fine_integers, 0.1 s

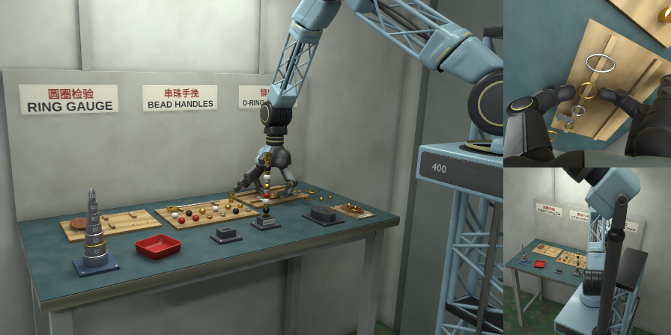R 233 -648 841, 1 0 -100, 51 -86 0, 36, tips 0 -31 158, 30 124 157, 0 28 160, -30 125 157. Base. Camera 974 553 1257, -47 -86 -22, -88 48 3
23271,-64787,84110,-30282,-8290,-130,3639,0,-3124,15838,3034,12403,15746,0,2846,16013,-3034,12503,15662,0,0,0

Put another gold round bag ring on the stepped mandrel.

23358,-64922,84080,-30284,-8291,-131,2654,0,-2586,15840,3034,12379,15768,0,2413,16014,-3034,12564,15626,-1,0,0
